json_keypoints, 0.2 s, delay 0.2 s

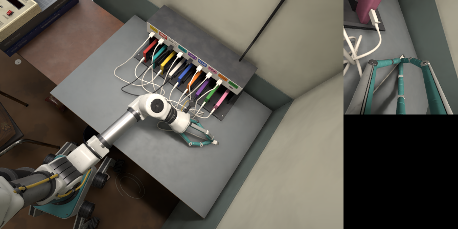R 410 -619 14, -1 -85 -53, -87 -25 43, 0, tips 0 -6 199, 3 2 200, -5 4 199. Base. Camera 180 -464 841, 32 3 -95, 33 -94 8
{"arm": {"points": [411.1, -516.7, 77.4, 418.5, -616.0, 9.7, 401.1, -621.1, 18.3], "thumb": [0.0, -6.2, 198.9], "index": [3.3, 1.7, 199.7], "middle": [-5.4, 3.6, 199.0]}, "base": [0.0, 0.0, 0.000]}

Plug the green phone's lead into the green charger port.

{"arm": {"points": [411.4, -511.7, 79.3, 419.3, -616.2, 20.1, 401.4, -620.7, 29.2], "thumb": [0.0, -1.2, 198.0], "index": [-3.7, -2.3, 196.7], "middle": [0.4, -0.5, 196.8]}, "base": [0.0, -0.1, 0.000]}
